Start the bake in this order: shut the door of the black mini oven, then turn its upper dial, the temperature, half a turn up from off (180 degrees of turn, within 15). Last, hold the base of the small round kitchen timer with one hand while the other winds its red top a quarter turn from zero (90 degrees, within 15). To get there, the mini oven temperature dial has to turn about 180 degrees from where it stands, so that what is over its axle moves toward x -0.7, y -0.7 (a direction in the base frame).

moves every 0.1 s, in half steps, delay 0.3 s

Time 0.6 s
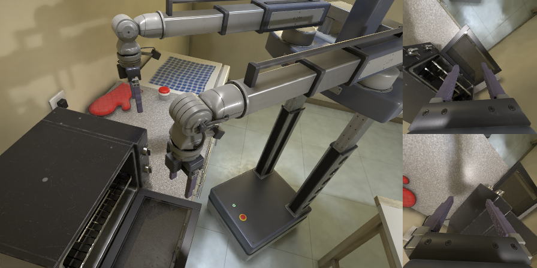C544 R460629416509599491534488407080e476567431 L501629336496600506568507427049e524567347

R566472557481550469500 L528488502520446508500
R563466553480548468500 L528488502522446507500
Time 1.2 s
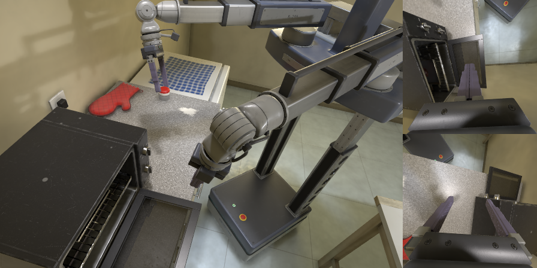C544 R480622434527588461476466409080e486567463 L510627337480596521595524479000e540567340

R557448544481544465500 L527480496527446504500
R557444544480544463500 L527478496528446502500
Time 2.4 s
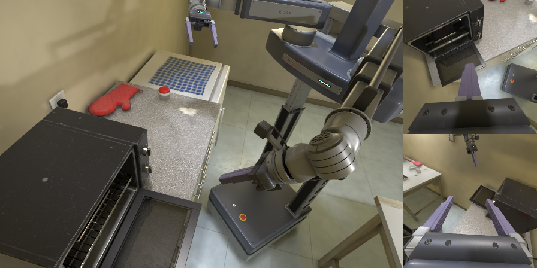C544 R512589460516536408402493480080e525567514 L525614333442576530552505585000e576567334

hold
hold
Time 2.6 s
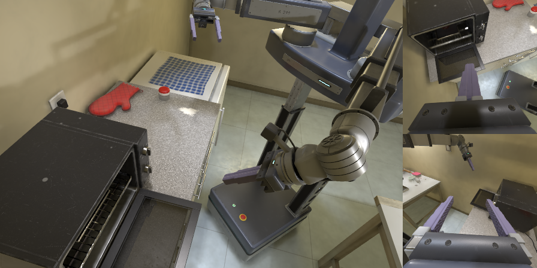C544 R514586462514530406401499485080e530567517 L527613332439573530544501590000e579567333

hold
hold
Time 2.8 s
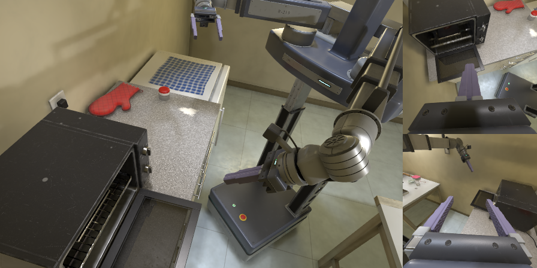C544 R515585462513529405401500486080e531567518 L527612332438573530543500590000e580567333

hold
hold
R503498501
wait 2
R500498500
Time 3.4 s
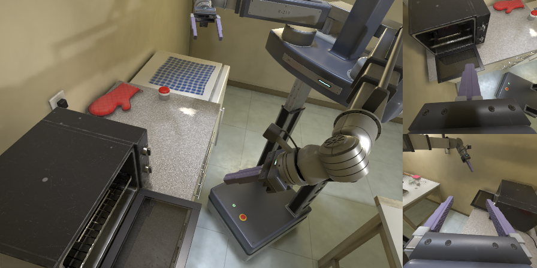C544 R515585462513529405401500486080e531567518 L527613332438573530543500590000e580567333

hold
hold
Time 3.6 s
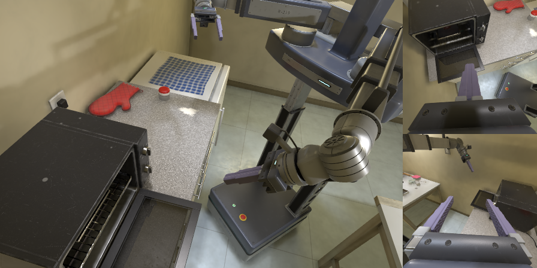C544 R515585462513529405401500486080e531567518 L527613332438573530543500590000e580567333

R500502500 L500502500
R500508500e500510500 L500508500e501510502
R500516500e500518500 L500516500e501518502
R500522500e500524500 L500524500e501524502
R500530500e500532500 L500530500e501532502
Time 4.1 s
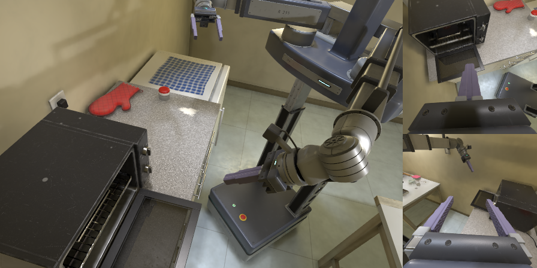C544 R515586462513529405401500486080e531567518 L527613332439573530543500590000e580567333

R500536500e500538500 L500536500e501538502
R500542500e500542500 L501542502e501542502
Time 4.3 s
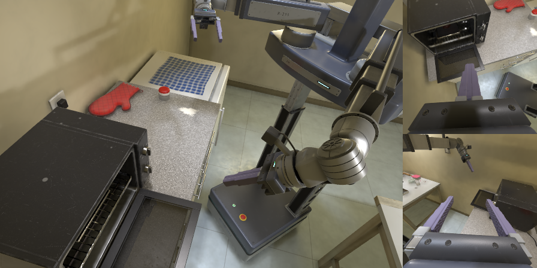C544 R515588462513529405401500486080e531568518 L527615332439573530543500590000e580568333

R500548500e502546499 L503548501e499546503
R502554499e502546499 L502554499e497546502
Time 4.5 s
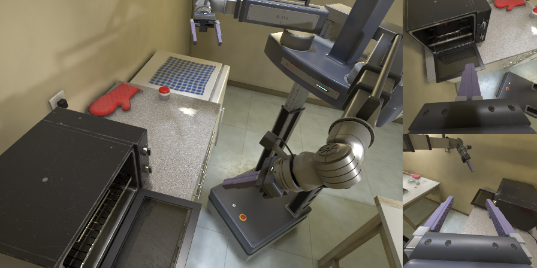C544 R515591462513529405401500486080e531572518 L527618332439573530543500590000e580572333

R502558499e502546499 L500558500e495546503
R500554500e502546499 L500554500e497546502
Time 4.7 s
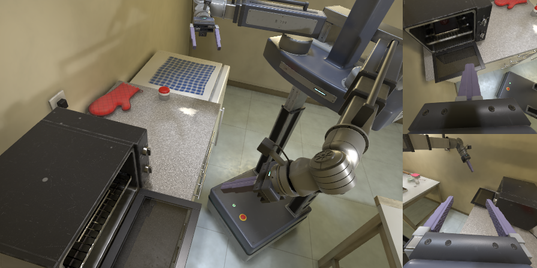C544 R515596462513529405401500486080e531576518 L527623332439573530543500590000e580576333

R501550502e500546500 L500552500e499546503
R501550502e500546500 L500552500e499546503
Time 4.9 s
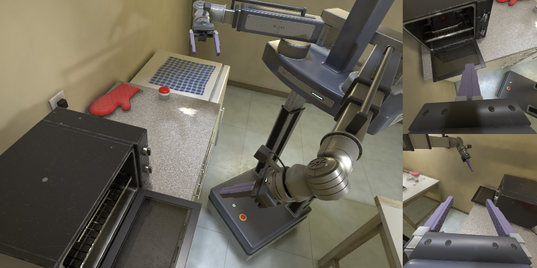C544 R515601462513530406401500486080e531581518 L527629332439574529543500590000e580581333

R500550500e500546500 L500552500e499546503
R500552500e500546500 L500554500e499546503
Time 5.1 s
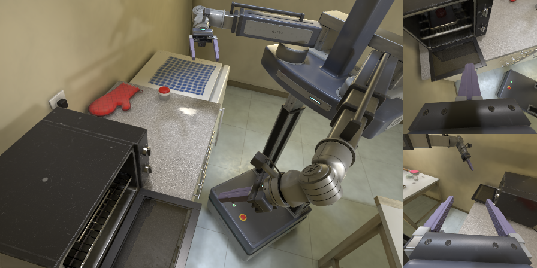C544 R515607462513531406401500486080e531586517 L527634332440574529543500590000e580586334

R500552500e500546500 L500552500e499546503
R500550500e500546500 L500552500e499546503
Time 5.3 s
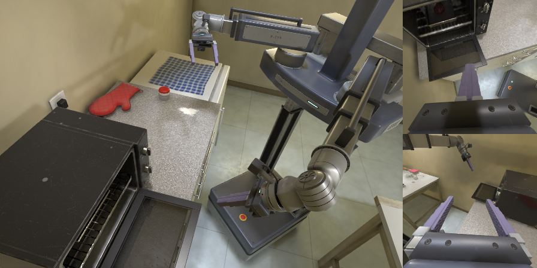C544 R515612462513531406401500486080e531591518 L527639332440574529543500590000e580591334

R500550500e500546500 L501552502e501546502
R500550500e500546500 L503552501e501546502
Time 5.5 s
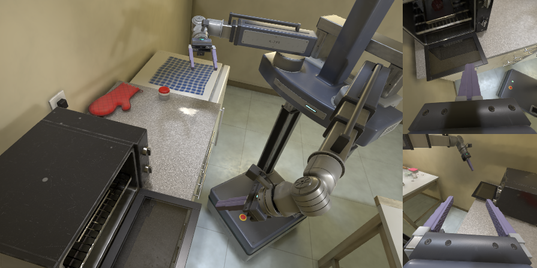C544 R515617462513531406401500486080e531596517 L527644332440575529543500590000e579596334

R500552500e502546499 L500554500e499546503
R500548500e500546500 L500550500e500546500
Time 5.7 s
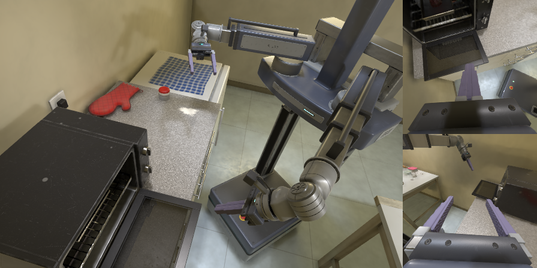C544 R515622462513531406401500486080e531601517 L527649332440574529543500590000e579601334

R503548501e502546499 L500550500e501546502
R503550501e502546499 L502552499e501546502
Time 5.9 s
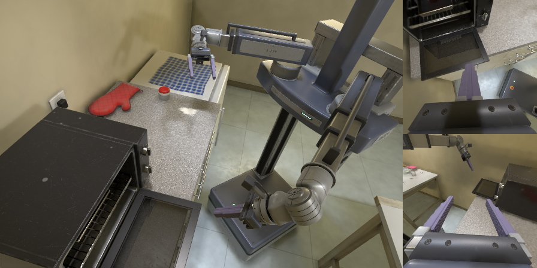C544 R515627462513531406401500486080e531606517 L527654332440574529543500590000e580606334

R500552500e500546500 L500554500e498546501
R500552500e500546500 L500554500e499546503
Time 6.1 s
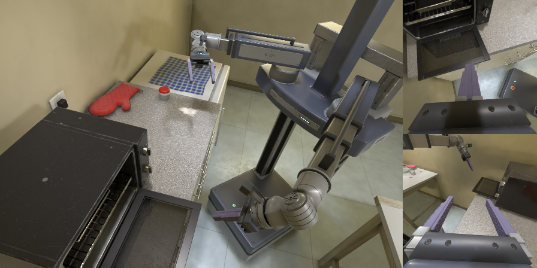C544 R515632462513531406401500486080e531611517 L527659332440574529543500590000e579611334

R500548500e500546500 L500550500e501546502
R500548500e500546500 L500550500e501546502
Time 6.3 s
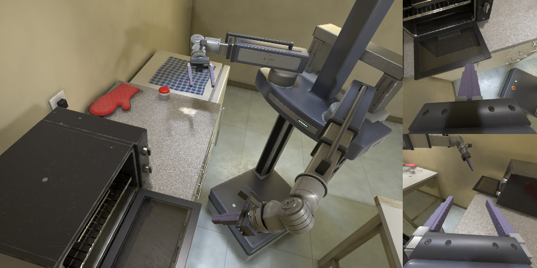C544 R515637462513531406401500486080e531616517 L527664332440574529543500590000e580616334

R500550500e500546500 L500550500e501546502
R500550500e500546500 L500552500e501546502
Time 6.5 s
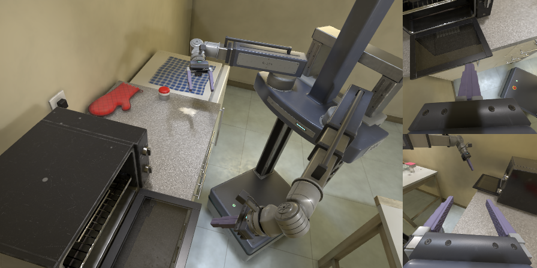C544 R515642462513531406401500486080e531621517 L527669332440575529543500590000e579621334

R500552500e500546500 L502554499e499546503
R500550500e500546500 L503552501e499546503
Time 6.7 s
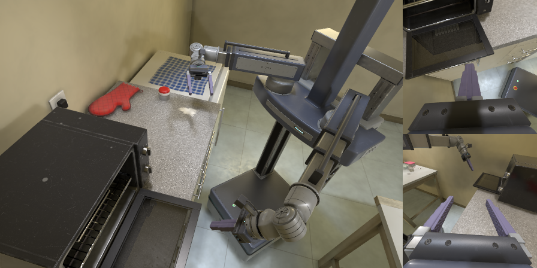C544 R515647462513531406401500486080e531626517 L527674332440574529543500590000e580626333

R501552502e500546500 L501552502e499546503
R501548502e500546500 L500550500e499546503
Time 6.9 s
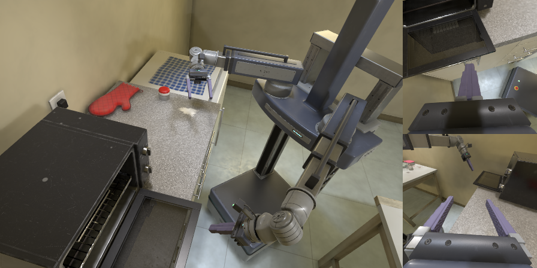C544 R515652462513531406401500486080e531631517 L527679332440574529543500590000e580631333

R500548500e500546500 L500552500e498546501
R500550500e500546500 L500554500e498546501
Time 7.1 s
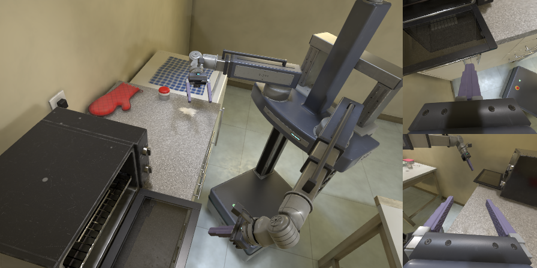C544 R515657462513531406401500486080e531636517 L527684332440574529543500590000e580636334

R500550500e502546499 L500552500e499546503
R502548499e502546499 L500550500e500546500
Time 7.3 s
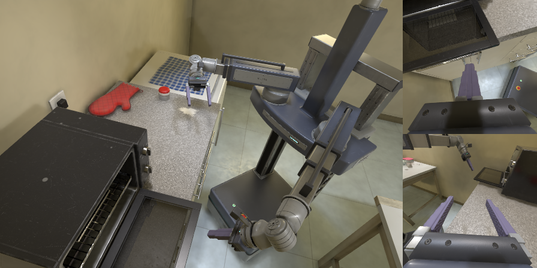C544 R515660462513531406401500486080e531641518 L527688332440574529543500590000e580641334

R502550499e502546499 L502550499e501546502
R500550500e500546500 L500552500e501546502
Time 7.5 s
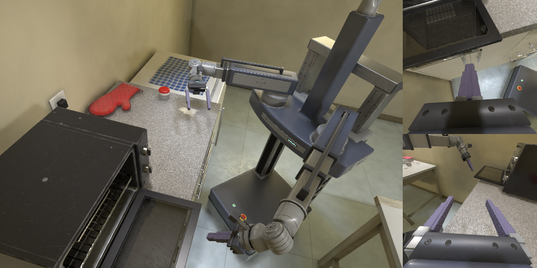C544 R515667462513531406401500486080e531646518 L527694332440575529543500590000e580646334

R500548500e500546500 L500550500e501546502
R500542500e501546502 L500544500e503546501
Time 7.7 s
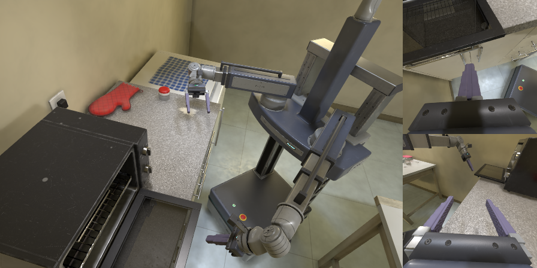C544 R515671462513531406401500486080e531651518 L527699332440574529543500590000e580651334

R500536500e499544503 L500536500e506544498
R500528500e499532503 L500528500e503532501
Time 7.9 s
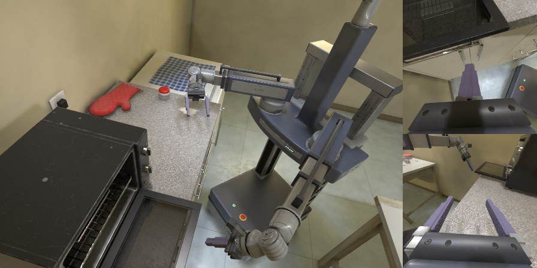C544 R515677462513531406401500486080e531656517 L527704332440574529543500590000e580656333

R501518502e500522500 L502520499e501522502
R501510502e500512500 L502512499e501512502
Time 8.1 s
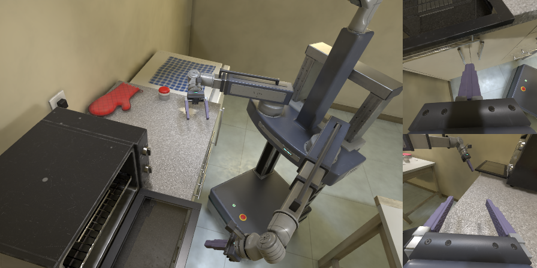C544 R515681462513530405401500486080e531661518 L527708332439573529543500590000e580661333

R500504500
hold
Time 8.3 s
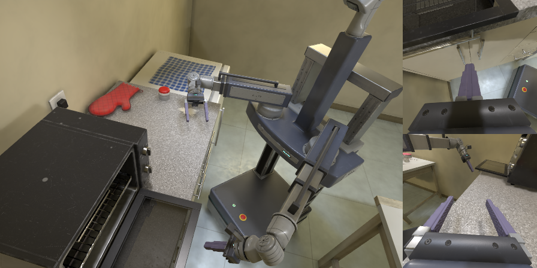C544 R515683462513529405401500486080e531665518 L527711332438573530543500590000e580665333

hold
hold
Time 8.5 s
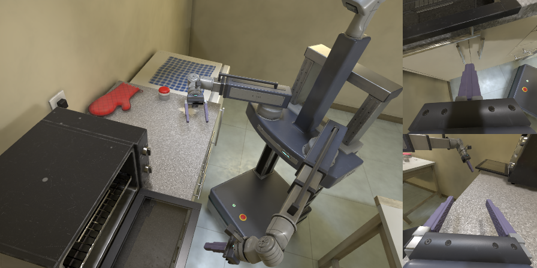C544 R515685462513529405401500486080e531666518 L527712332439573530543500590000e580666333

L482500505
L461502510499498498500
L439500513
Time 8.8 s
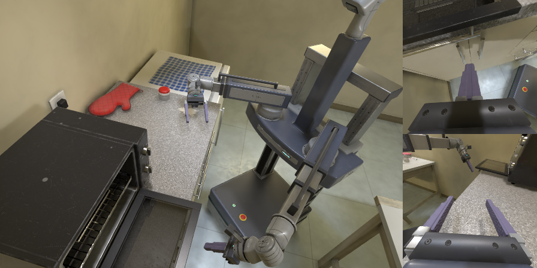C544 R515685462513529405401500486080e531666518 L527712332439573530543500590000e580666333

L426494517501500502500
L435478515506500513500
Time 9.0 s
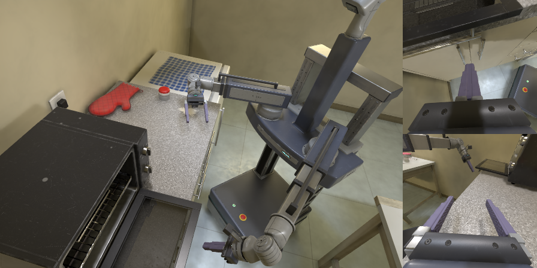C544 R515685462513529405401500486080e531666518 L524712332439573529543500590000e579666333

L450456512513500525500
L462430509517500539500
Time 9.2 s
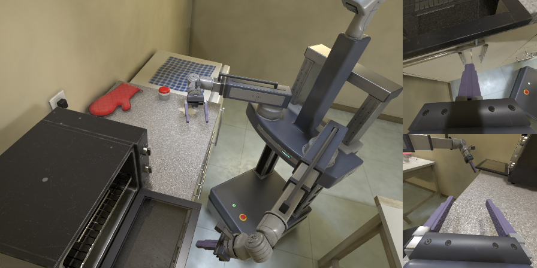C544 R515685462513529405401500486080e531666518 L518713334439574529543500590000e574666335

L456406511521500549500
L440394515523500552500
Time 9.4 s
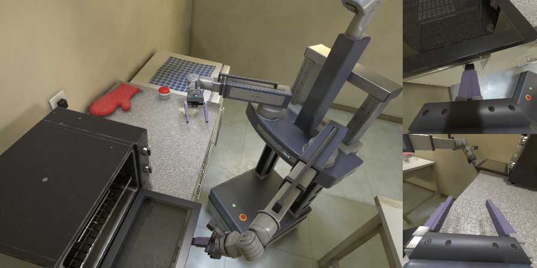C544 R515685462513529405401500486080e531666518 L511710335435570531543500590000e569666335

L429394520524502549500
R500500500 L429396517522500546500
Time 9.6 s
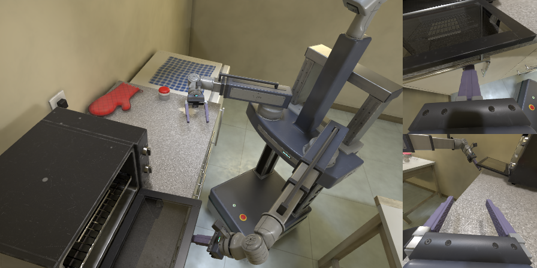C544 R516684462513529405401500486080e531666518 L511703335426558535543500590000e571666333

L433400515521500544500
R502498499 L437402514518500541500
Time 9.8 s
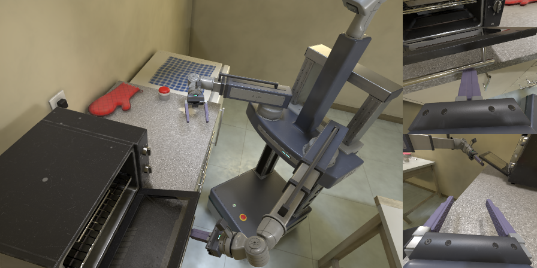C544 R515685462513529405401500486080e531666518 L504692337417540539543500591000e572666332

L434406516519500538500
L429416517517500535500
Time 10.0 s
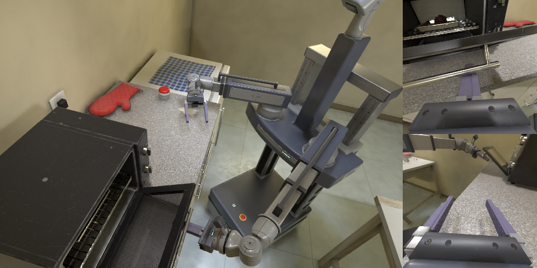C544 R515685462513529405401500486080e531666518 L496682339412524542543500590000e568666332

L426426517514500531500
L428440518511500524500
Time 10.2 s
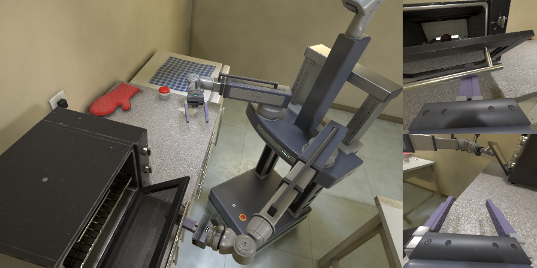C544 R515685462513529405401500486080e531666518 L490672341410509543543500590000e564666332

L432456518510500518500
L440470515506500513500
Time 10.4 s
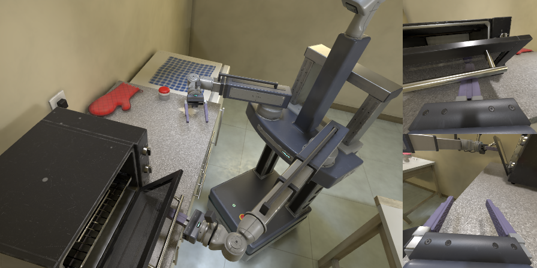C544 R515685462513529405401500486080e531666518 L482664342410496543543500590000e558666333

L447478512504500509500
L456486511
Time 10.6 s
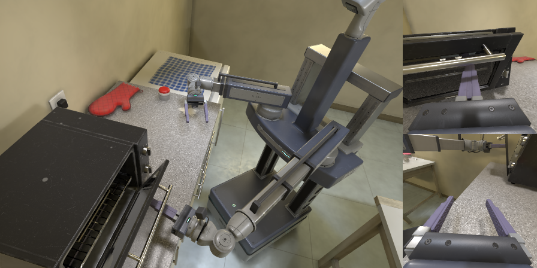C544 R515685462513529405401500486080e531666518 L475659344410488543543500590000e551666334

L464490511501500504500
L471492508
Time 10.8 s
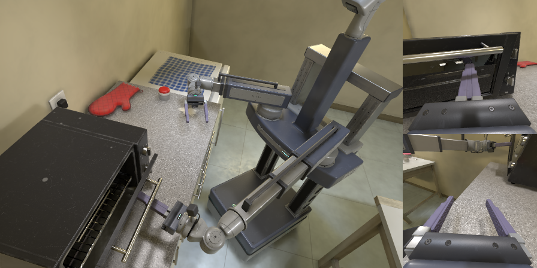C544 R515685462513529405401500486080e531666518 L469656345411484543543500590000e544666335

R502498499 L476494507501500502500
L482496505
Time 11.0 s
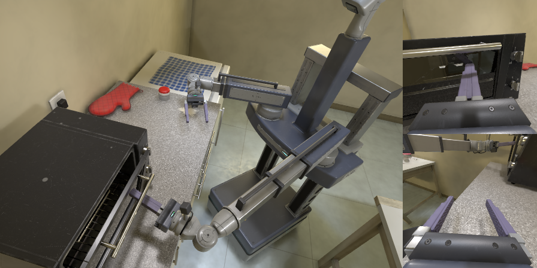C544 R515685462513529405401500486080e531666518 L464655346411482542543500590000e540666336

L485498503
hold
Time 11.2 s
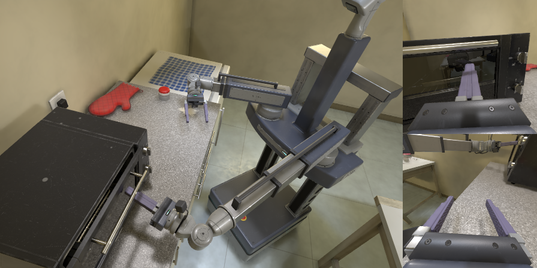C544 R515685462513529405401500486080e531666518 L461655347412481542543500590000e537666336

hold
hold
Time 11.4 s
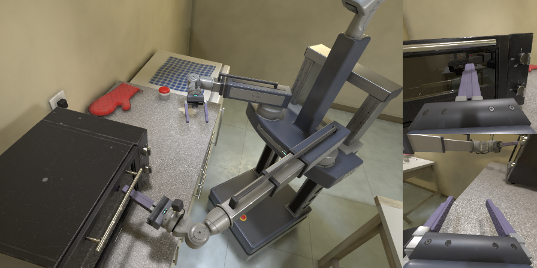C544 R515685462513529405401500486080e531666518 L459654348412481542543500590000e535666337

L513500498500498500540
L527502501500498500540
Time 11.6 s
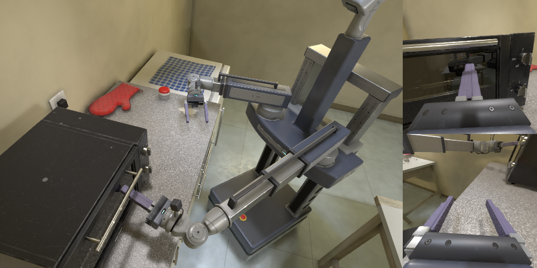C544 R515685462513529405401500486080e531666518 L459654348412481542543500590000e534666337

L541506513499494496540
L548512530498492494540
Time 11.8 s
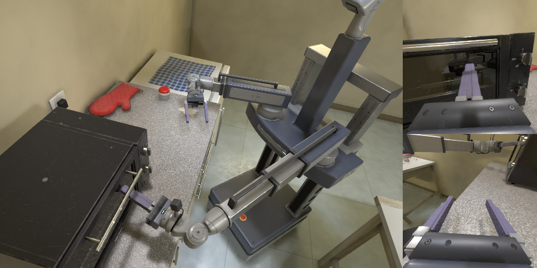C544 R515685462513529405401500486080e531666518 L459655348411481542543500590000e534666337

L551520553498488489533
L546524568496486488500
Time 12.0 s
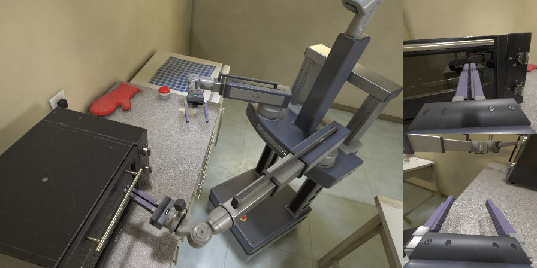C544 R515685462513529405401500486080e531666518 L462655348411481541542499591009e536666337

L542528583496486488500
L536530592495486486500
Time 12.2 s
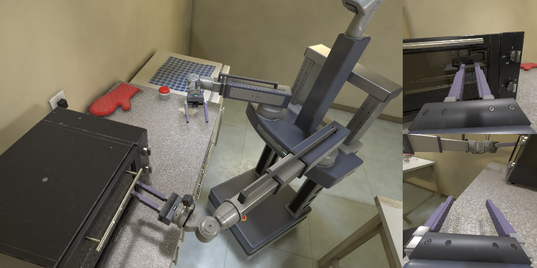C544 R515685462513529405401500486080e531666518 L467657352409484538539499592027e542666342

L532528592495486486500
L527526586495488489500
